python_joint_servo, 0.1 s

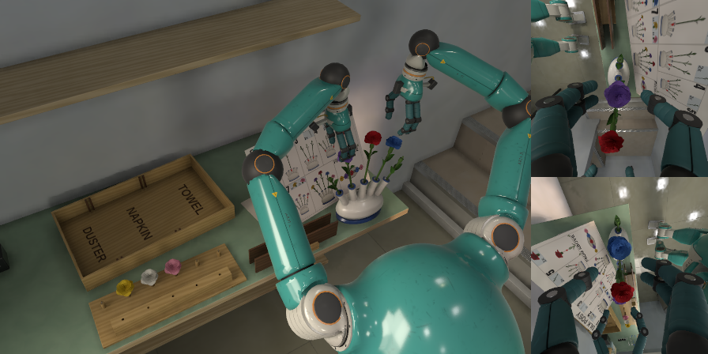R joints 151 76 -90 85 -54 106 48, 485 -233 350, -1 12 -99, -100 3 1, 60, tips 0 -39 146, 12 38 146, -12 38 146. L joints 143 36 -75 67 -62 99 67, 498 -56 309, -2 -15 -99, 100 -3 -2, 60, tips 0 39 145, 12 -38 146, -12 -38 146. Torso joints 377. Base. Camera -327 519 1159, 66 -28 -70, -40 -92 -1
right.servo_j([2.643, 1.334, -1.572, 1.483, -0.949, 1.858, 0.835])
right.gripper.move(0.060)
right.move_thumb(0.000, -0.039, 0.146)
right.move_index(0.012, 0.038, 0.146)
right.move_middle(-0.012, 0.038, 0.146)
left.servo_j([2.498, 0.623, -1.305, 1.175, -1.075, 1.732, 1.171])
left.gripper.move(0.060)
left.move_thumb(0.000, 0.039, 0.145)
left.move_index(0.012, -0.038, 0.146)
left.move_middle(-0.012, -0.038, 0.146)
torso.move(0.377)
base.move(0.000, 0.000, 0.000)

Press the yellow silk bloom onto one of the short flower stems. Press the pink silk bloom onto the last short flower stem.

right.servo_j([2.708, 1.225, -1.577, 1.383, -0.981, 1.962, 0.833])
left.servo_j([2.534, 0.586, -1.349, 1.140, -1.101, 1.808, 1.173])
left.move_thumb(0.000, 0.040, 0.145)
left.move_middle(-0.012, -0.039, 0.146)
